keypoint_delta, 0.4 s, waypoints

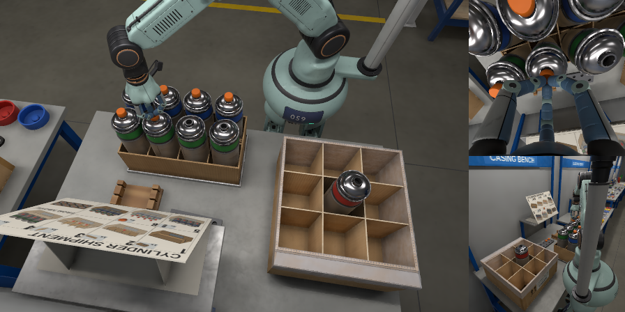R -256 728 545, 0 100 0, 58 0 -82, 4, tips 0 -10 145, 9 5 145, -8 5 145. Base. Camera 1083, 0 88 47, 100 0 0

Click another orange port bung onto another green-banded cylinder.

R500500502492501507508500485t500494501i509505504m491505504 B500500500
